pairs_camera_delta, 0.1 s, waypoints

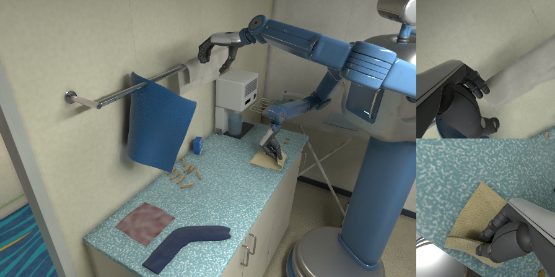R 412 114 1783, 51 84 19, -72 30 62, 1, tips 21 50 179, 30 72 178, 6 73 178, -18 72 173, -39 75 155. L 29 -333 1328, -36 67 65, 77 60 -19, 62, tips 21 -24 177, 30 -108 178, 5 -108 178, -18 -109 173, -39 -112 155. Camera 1034, 0 -86 -51

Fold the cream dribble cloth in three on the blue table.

R: position x=-3 y=-1 z=+2 grip=+2 thumb thumb_x=+0 thumb_y=+3 thumb_z=-2 index index_x=+0 index_y=+10 index_z=+1 middle middle_x=+0 middle_y=+8 middle_z=+0 ring ring_x=+0 ring_y=+10 ring_z=+0 little little_x=+0 little_y=+8 little_z=+0 | L: position x=+0 y=+0 z=+0 rotation rx=+0.0 ry=+0.1 rz=+0.0 grip=-1 thumb thumb_x=+0 thumb_y=+0 thumb_z=+0 index index_x=+0 index_y=+0 index_z=+0 middle middle_x=+0 middle_y=+0 middle_z=+0 ring ring_x=+0 ring_y=+0 ring_z=+0
